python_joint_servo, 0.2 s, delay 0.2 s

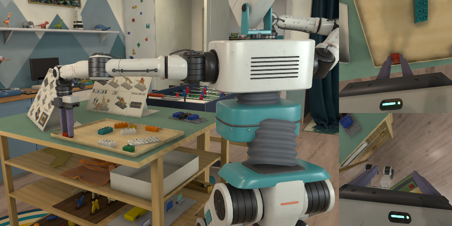R joints 127 52 -99 114 -61 99 -116, 369 -218 232, 0 0 -100, -2 -100 0, 128. L joints 94 77 -103 50 -84 83 -75, 393 697 25, 0 0 -100, -73 -69 0, 30. Torso joints 249. Base. Camera -982 537 394, 96 -20 -22, -21 -98 -2
right.servo_j([2.210, 0.906, -1.729, 1.992, -1.072, 1.725, -2.025])
right.gripper.move(0.128)
left.servo_j([1.635, 1.345, -1.794, 0.867, -1.459, 1.455, -1.301])
left.gripper.move(0.030)
torso.move(0.249)
base.move(0.000, 0.000, 0.000)

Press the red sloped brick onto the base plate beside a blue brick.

left.servo_j([1.706, 1.366, -1.765, 0.919, -1.515, 1.534, -1.266])
left.gripper.move(0.019)
